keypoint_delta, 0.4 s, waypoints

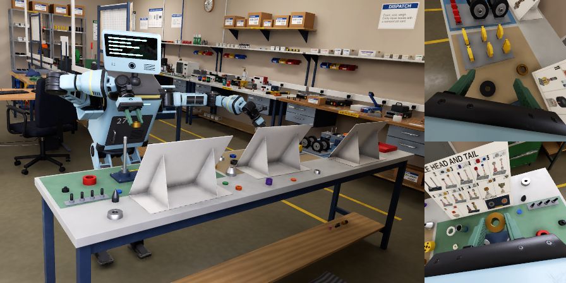R -315 336 1534, 43 72 -54, -79 1 -61, 39. L 408 483 2240, 68 73 9, 14 -1 -99, 84. Base. Camera 1438, 2 25 97, 100 -9 0

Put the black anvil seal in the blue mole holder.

R501500500492499495507499507 L501500500499501500499501500 B482474501
